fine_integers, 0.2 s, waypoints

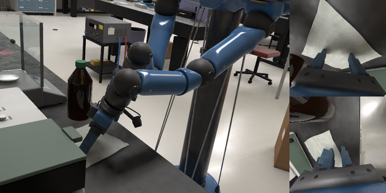R 640 -24 53, 39 -11 -91, -88 23 -41, 24. L 760 -1 18, 20 -38 -90, 89 46 0, 70. Camera 1313 541 492, -77 -51 -38, -59 80 12
64040,-2358,5324,-17410,22533,-4822,2403,75978,-86,1797,14224,23495,-3188,6997

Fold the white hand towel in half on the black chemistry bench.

64074,-2357,5270,-17412,22535,-4820,2403,75143,1727,1454,14862,23153,-3333,7000
